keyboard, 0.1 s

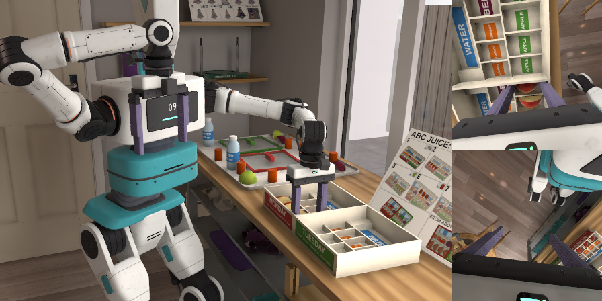R -154 296 1035, 0 100 0, 66 0 75, 128. L 237 560 1161, 0 100 0, -94 0 -35, 67. Base. Camera 1394, 0 29 96, 100 0 0

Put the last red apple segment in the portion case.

L> z10
